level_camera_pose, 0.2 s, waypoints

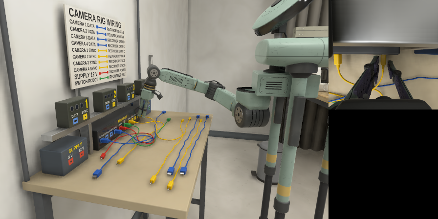R -121 328 1277, -25 96 7, 26 0 97, 22. Base. Camera 381, 0 23 97, 100 0 0
R470582569475596507526500597022 B500500500

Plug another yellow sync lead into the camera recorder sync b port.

R472577568474596507525500597056
